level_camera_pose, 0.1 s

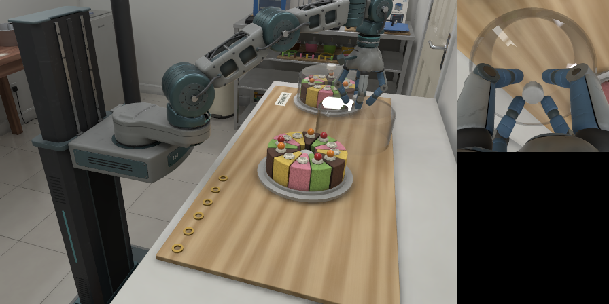R 386 432 1089, 0 100 0, 23 0 97, 46, tips 0 -33 158, 32 0 158, 0 32 158, -33 0 157. Base. Camera 574, 0 49 87, 100 0 0
R597608522500600500523500597046t500500500i500500500m500500500r500500500 B500500500

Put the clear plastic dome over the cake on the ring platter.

R597608522500600500523500597036t500506500i495500500m500495500r504500500
